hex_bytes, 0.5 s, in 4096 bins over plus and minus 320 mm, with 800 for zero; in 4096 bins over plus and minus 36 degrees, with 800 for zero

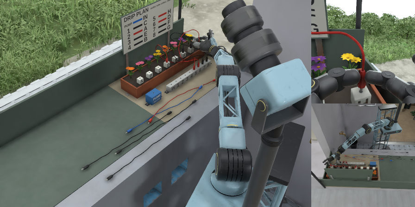R 296 1209 2091, -41 9 91, 91 -1 41, 6, tips 0 -17 157, 30 95 176, 0 13 160, -30 94 176. Camera 2276, 0 65 76, 100 0 0

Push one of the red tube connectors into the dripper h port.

7C7800805800800800FFF800800800800800800800800800800800800
